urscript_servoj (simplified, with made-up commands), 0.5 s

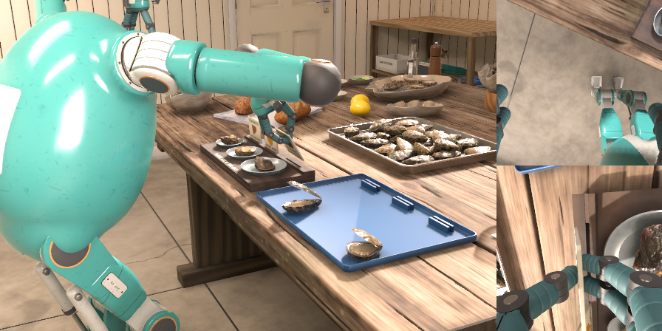R joints 73 73 -51 140 -124 96 100, 443 -229 109, 44 -12 -89, -84 31 -45, 0, tips 0 -7 144, 12 7 146, -12 8 146. L joints 120 96 -60 123 -57 106 -29, 356 280 330, 0 0 -100, 0 -100 0, 126, tips 0 75 145, 12 -74 147, -12 -74 147. Torso joints 411. Base. Camera -635 -1291 531, 63 71 -31, 74 -67 -4
right: servoj([1.2827, 1.2743, -0.8847, 2.4351, -2.1635, 1.6773, 1.7377])
right: rq_move(255)
right: set_thumb([0.000, -0.007, 0.144])
right: set_index([0.012, 0.007, 0.146])
right: set_middle([-0.012, 0.008, 0.146])
left: servoj([2.0924, 1.6772, -1.0519, 2.1503, -1.0002, 1.8454, -0.5019])
left: rq_move(0)
left: set_thumb([0.000, 0.075, 0.145])
left: set_index([0.012, -0.074, 0.147])
left: set_middle([-0.012, -0.074, 0.147])
set_torso([0.411])
set_base([0.000, 0.000, 0.0000])

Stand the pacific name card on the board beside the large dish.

right: servoj([1.2739, 1.2618, -0.8980, 2.4408, -2.1916, 1.6834, 1.7489])
right: set_thumb([0.000, 0.024, 0.123])
right: set_index([0.012, -0.019, 0.131])
right: set_middle([-0.012, -0.018, 0.131])
left: servoj([2.0911, 1.6776, -1.0527, 2.1509, -1.0007, 1.8444, -0.5026])
set_base([0.000, 0.000, 0.0001])
